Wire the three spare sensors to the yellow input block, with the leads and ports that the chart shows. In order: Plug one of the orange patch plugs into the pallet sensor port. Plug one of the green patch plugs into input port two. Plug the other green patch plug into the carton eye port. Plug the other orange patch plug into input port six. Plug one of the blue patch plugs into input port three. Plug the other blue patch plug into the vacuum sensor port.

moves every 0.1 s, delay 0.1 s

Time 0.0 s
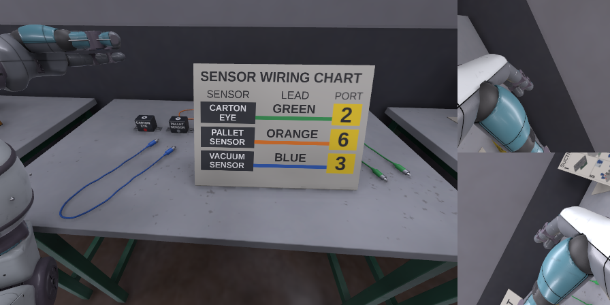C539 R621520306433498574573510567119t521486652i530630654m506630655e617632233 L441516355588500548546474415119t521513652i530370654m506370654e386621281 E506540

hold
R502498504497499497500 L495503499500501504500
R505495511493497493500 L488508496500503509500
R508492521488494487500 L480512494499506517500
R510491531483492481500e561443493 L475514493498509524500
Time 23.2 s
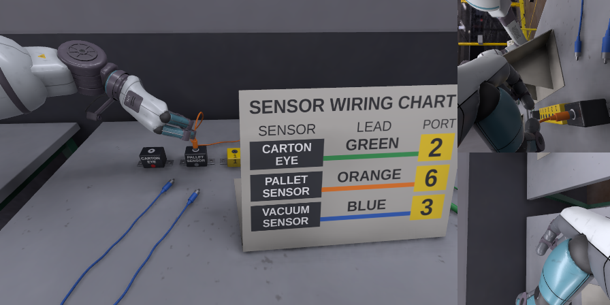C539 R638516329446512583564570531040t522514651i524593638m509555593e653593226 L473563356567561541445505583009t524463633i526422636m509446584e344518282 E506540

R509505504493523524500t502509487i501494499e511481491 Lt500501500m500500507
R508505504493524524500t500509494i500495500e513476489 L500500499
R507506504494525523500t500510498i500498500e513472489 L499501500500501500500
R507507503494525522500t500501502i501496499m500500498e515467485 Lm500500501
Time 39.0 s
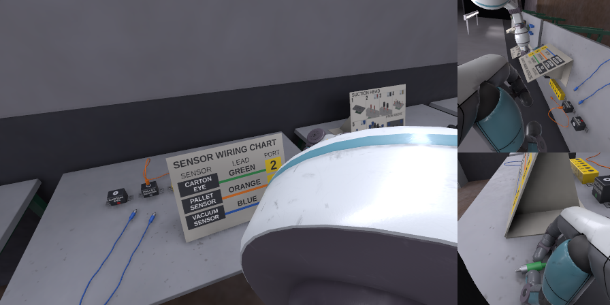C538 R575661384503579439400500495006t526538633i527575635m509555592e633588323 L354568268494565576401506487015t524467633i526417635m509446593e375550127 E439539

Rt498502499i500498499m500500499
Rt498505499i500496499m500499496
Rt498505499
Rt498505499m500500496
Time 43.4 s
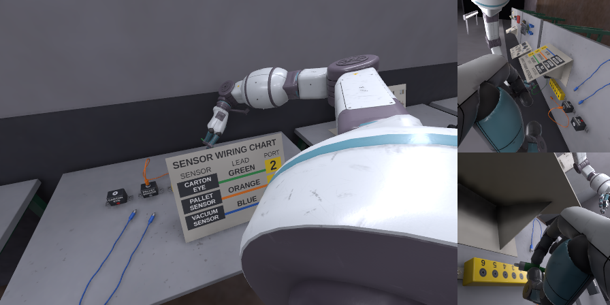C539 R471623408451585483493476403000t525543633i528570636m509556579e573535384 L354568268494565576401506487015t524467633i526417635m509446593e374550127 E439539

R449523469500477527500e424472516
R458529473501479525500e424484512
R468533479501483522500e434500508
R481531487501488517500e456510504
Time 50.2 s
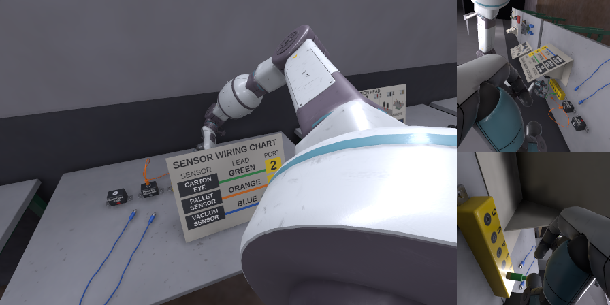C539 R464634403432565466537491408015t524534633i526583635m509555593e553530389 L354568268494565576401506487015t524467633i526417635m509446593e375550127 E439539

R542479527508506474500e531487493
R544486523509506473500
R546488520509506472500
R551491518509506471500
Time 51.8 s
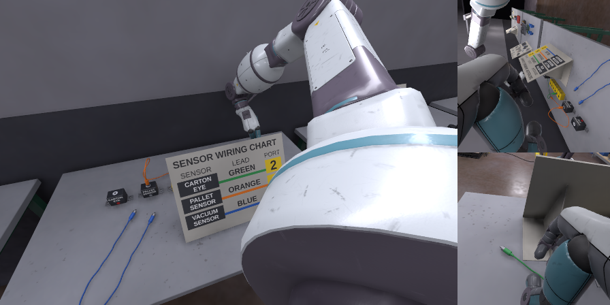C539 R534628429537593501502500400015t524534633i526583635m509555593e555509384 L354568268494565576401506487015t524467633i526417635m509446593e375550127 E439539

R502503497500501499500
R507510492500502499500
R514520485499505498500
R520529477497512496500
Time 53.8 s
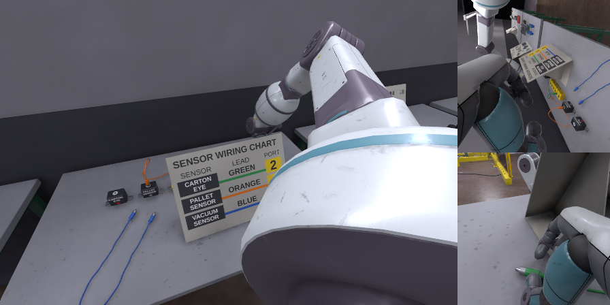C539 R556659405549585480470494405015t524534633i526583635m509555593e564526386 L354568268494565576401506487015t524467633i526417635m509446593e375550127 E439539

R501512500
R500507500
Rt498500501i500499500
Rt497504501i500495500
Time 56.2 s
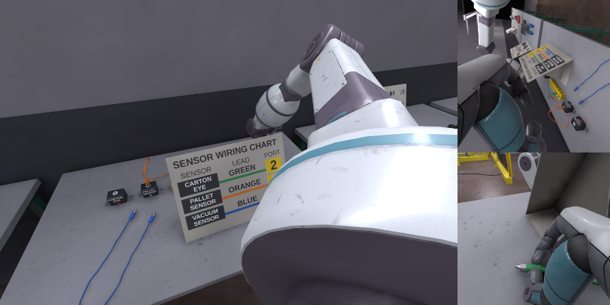C539 R556659404549585480470494405000t524541633i527569635m509554583e565528386 L354568268494565576401506487015t524467633i526417635m509446593e375550127 E439539

R498482501m500501499
R497481502t501503499m500501501
R497482501
R498489500
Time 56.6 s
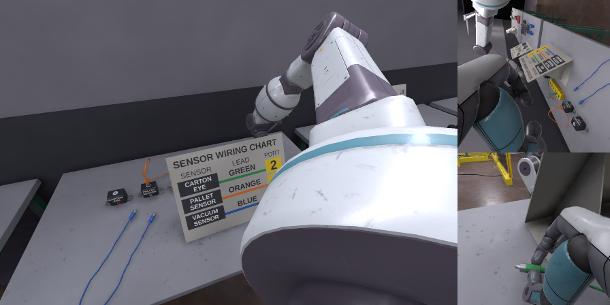C539 R555652405549585480471494405001t525540633i527569636m509555582e564522385 L354568268494565576401506487015t524467633i526417635m509446593e375550127 E439539

hold
hold
hold
R499488503t501504498m500499501
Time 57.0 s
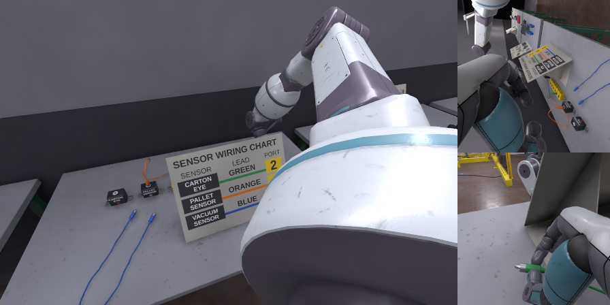C539 R555650405549585480471494405001t525540633i527569636m509555583e564519385 L354568268494565576401506487015t524467633i526417635m509446593e375550127 E439539

R497475507i500497498m500499500
R488462515i501496498m500500498
R480457522
R467457525t501505498m500501497
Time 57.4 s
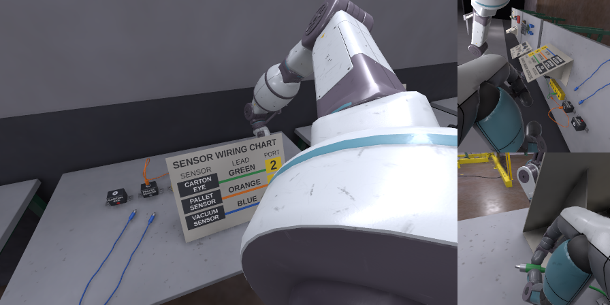C539 R552639409549585480471494405001t525541633i527569636m509555582e562514384 L354568268494565576401506487015t524467633i526417635m509446593e375550127 E439539

R457462523t502506498i501495498
R448468516t502507497i501494497
R442472508499500501500m500500499
R439476498497498509500t501508496i501493496e481494501
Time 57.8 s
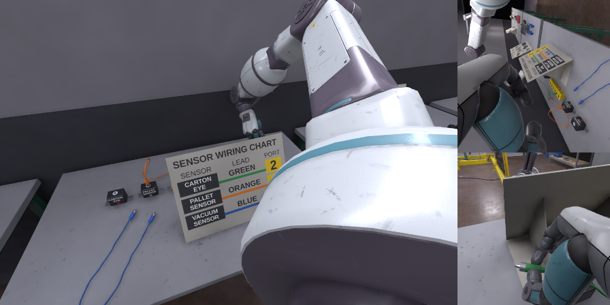C539 R534624417549585480471494405001t526541633i528569636m509555580e554509384 L354568268494565576401506487015t524467633i526417635m509446593e375550127 E439539

R439479491495497519500e497496499
R440481486493496526500t501509496i501492496
R441484484492496529500
R441486482492497530500
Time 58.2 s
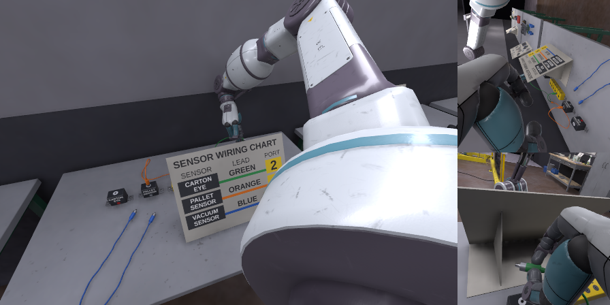C538 R507616414527593475479480404000t526541633i527568635m509555579e550507385 L354568268494565576401506487015t524467633i526417635m509446593e375550127 E439539

R441488481492497530500
R443489480492498530500
R448491481492498528500
R459494484493499523500
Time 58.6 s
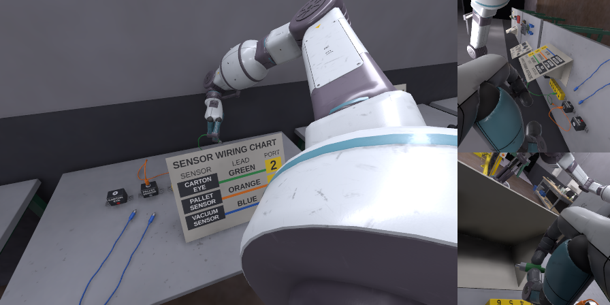C539 R482611405490593465494465407000t526541633i527568635m509555579e554512386 L354568268494565576401506487015t524467633i526417635m509446593e375550127 E439539

R470496488495500517500
R484498494497500510500
hold
R500500500t501508497i501494498
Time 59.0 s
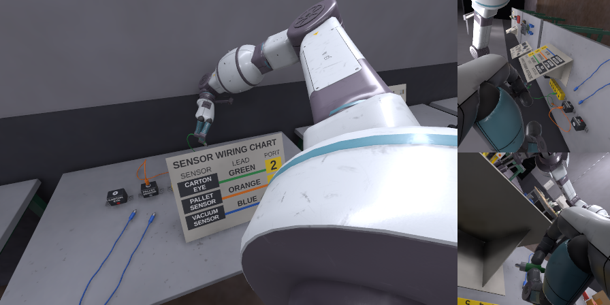C539 R471609401473587460503459409000t526541633i527568635m509555579e553517387 L354568268494565576401506487015t524467633i526417635m509446593e375550127 E439539

R500500500500501501500t501505498i501496499m500501499
hold
Rm500500501
hold
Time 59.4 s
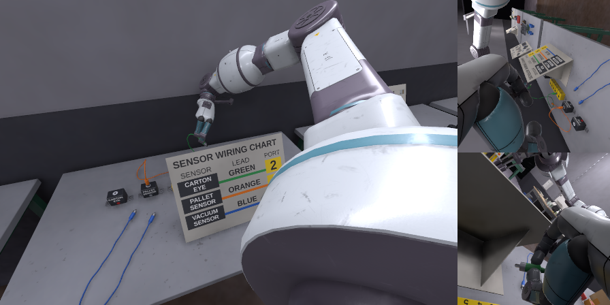C539 R471609401471587460502459409001t526541633i528569636m509556578e554517387 L354568268494565576401506487015t524467633i526417635m509446593e375550127 E439539

hold
R498500499
R489500496500500502500
R477500492500500505500
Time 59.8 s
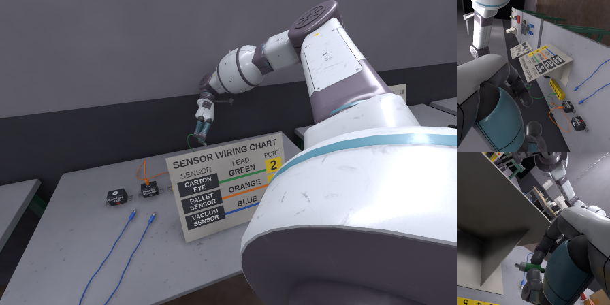C539 R470609401471587460502459409001t526541633i528569636m509556580e554517387 L354568268494565576401506487015t524467633i526417635m509446593e375550127 E439539

R463499487500501512500
R452498484499501520500
R445497481499502526500i500495497
R442497481499503529500t501506498i501494497m500500499
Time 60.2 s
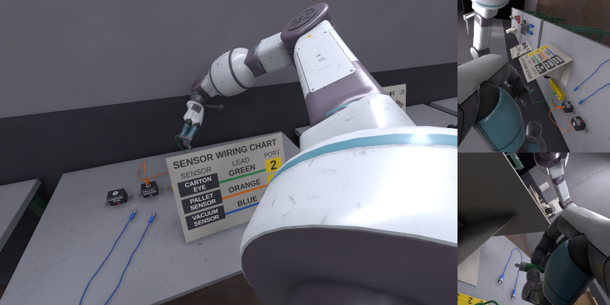C539 R453608396455579459510459409001t526541633i528569636m509556580e550518388 L354568268494565576401506487015t524467633i526417635m509446593e375550127 E439539

R441496483499504531500t500507497i501493496
R441497485498505533500t500508497
R440499488499507533500t501509497i502492496
R439502490500509530500t501509496
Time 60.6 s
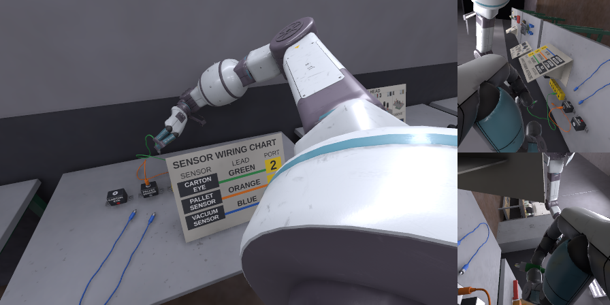C539 R424606389421548463522466409000t526542633i527569636m509556579e541527390 L354568268494565576401506487015t524467633i526417635m509446593e375550127 E439539

R439506489502510523500e469512502
R440511486504510515500i501491496e464504500
R444518479507510505500
R450527472509510496500
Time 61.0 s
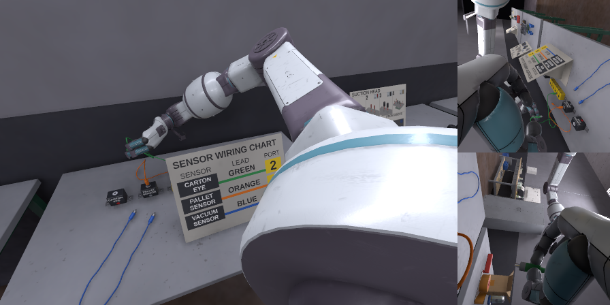C539 R402608385409531473519474405000t526542633i528569636m509556579e530530390 L354568268494565576401506487015t524467633i526417635m509446593e375549127 E439539

R457533469510509490500
R465540470510507488500
R476543476508505488500
R484542484507504490500
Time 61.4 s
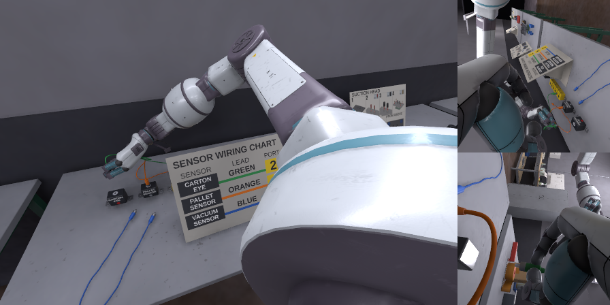C539 R385623373412545487506485401000t526542633i528569636m509556579e516529389 L354568268494565576401506487015t524467633i526417635m509446593e374550127 E439539

R492535492505503493500
R497526496503502495500
R500514499
hold
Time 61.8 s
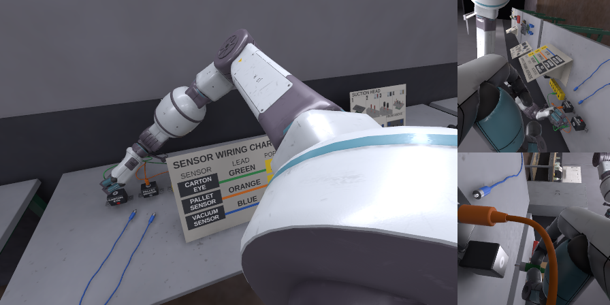C539 R382637370416554493502490401000t526542633i528569636m509556579e507531387 L354568268494565576401506487015t524467633i526417635m509446593e375550127 E439539

Rt501506497i500494497
Rt500504498i500496497
Rt500505498i500495497
R502502500501500501500
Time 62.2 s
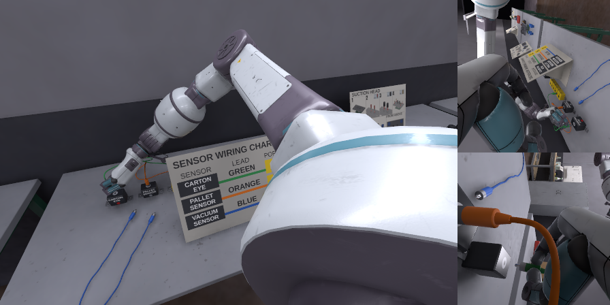C539 R382637370416554493501490401001t526541633i527569636m509556579e507531387 L354568268494565576401506487015t524467633i526417635m509446593e375550127 E439539

R503504499503500503500
R505505499503500503500
R504505500503500503500
R503505500
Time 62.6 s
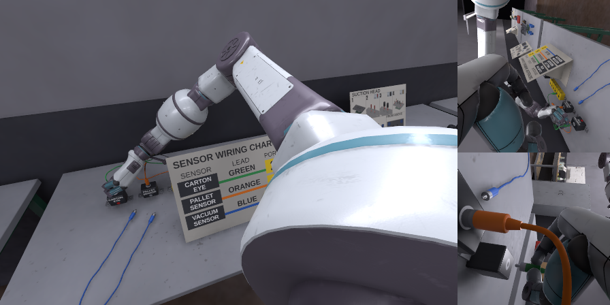C539 R384639370414551495502493400000t526541633i527569636m509556579e508533388 L354568268494565576401506487015t524467633i526417635m509446593e375550127 E439539

R501506500
R499505500
R499505500
R500504500
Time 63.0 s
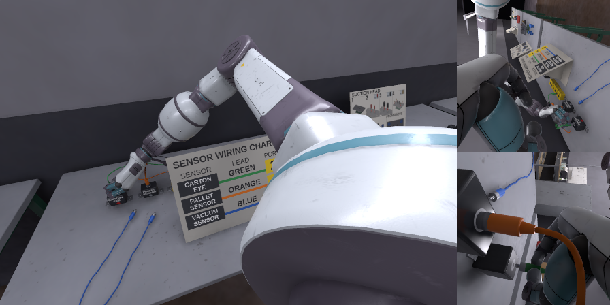C539 R384641370414550496502494400000t526541633i527569636m509556579e509534388 L354568268494565576401506487015t524467633i526417635m509446593e375550127 E439539

R500504500
hold
R500502500t502506497
Rt502508497i501493497
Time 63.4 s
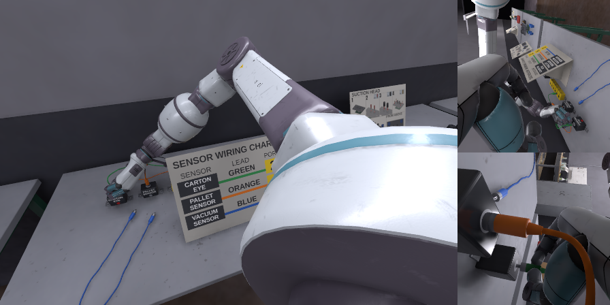C539 R384642370414550496502494400000t525541633i527569636m509556579e508535388 L354568268494565576401506487015t524467633i526417635m509446593e374550127 E439539

Rt502509496i501492496
Rt502510496i502491496
Rt502513494i502489494
Rt503519490i503483489m500500501
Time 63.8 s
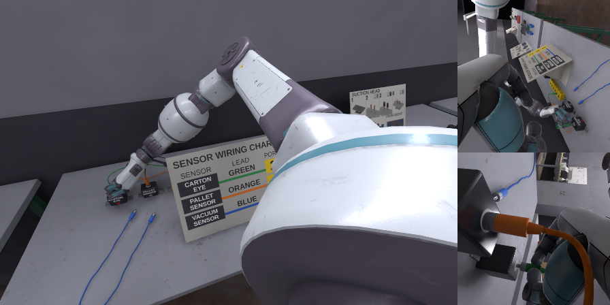C539 R384642370414550496502495400000t525541633i527568636m509556579e509535388 L354568268494565576401506487015t524467633i526417635m509446593e375550127 E439539

Rt504521489i504482488
R500503500t504522489i504481488m499500500
R500505500i503480488m500500499
R500507500
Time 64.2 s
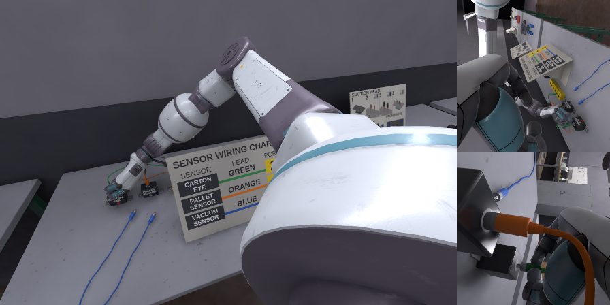C539 R384642370414550496502495400000t525542633i527568636m509556579e508535388 L354568268494565576401506487015t524467633i526417635m509446593e375550127 E439539

R500509499e494503499
R500510499e491500498
R500512500e490501498
R500512500e494505499
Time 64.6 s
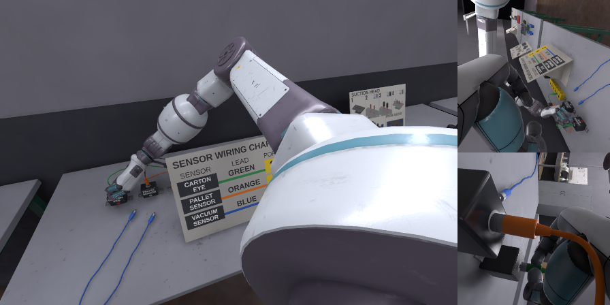C538 R384644370414550496502495400000t524542633i527568636m509556579e505535388 L354568268494565576401506487015t524467633i526417635m509446593e374550127 E439539

R500510500t502521489i504479486e496505499
R500510500
R500510500
hold
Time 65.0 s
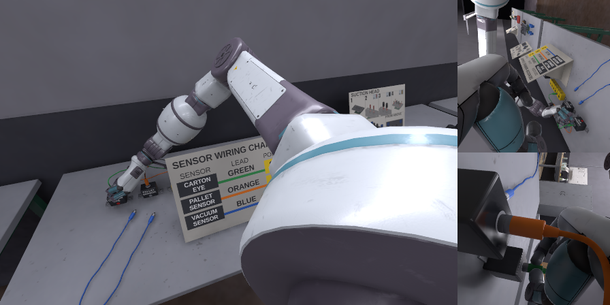C538 R383645370414550496502495400000t522543633i528569637m509556579e504536388 L353568268494565576401506487015t524467633i526417635m509446593e374550127 E439539

hold
R500505500
R500502500
R500500500
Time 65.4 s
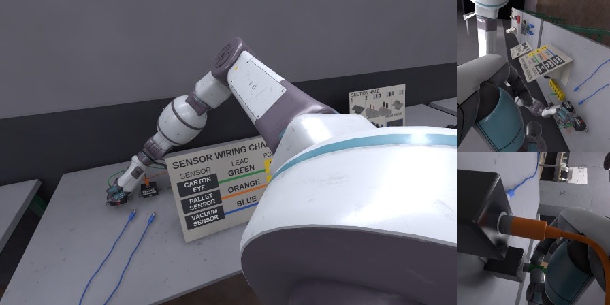C538 R384645370414550496502494400000t521543633i528569637m509556579e505536388 L353569268494565576401506487015t524467633i526417635m509446593e374550127 E439539

R500498500
hold
Rt505518491i503480487
Rt504519490
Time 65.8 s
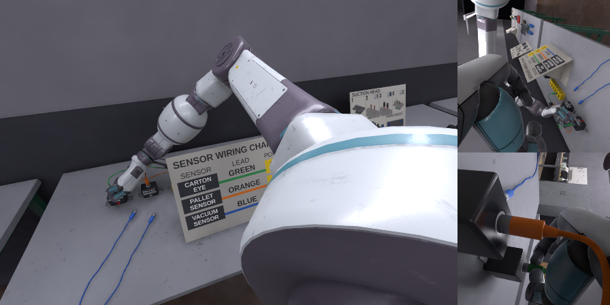C539 R384645370414550496502494400000t522543633i528569637m509556579e506535387 L354568268494565576401506487015t524467633i526417635m509446593e375550127 E439539

Rt505520489i504479486
hold
hold
R500500499
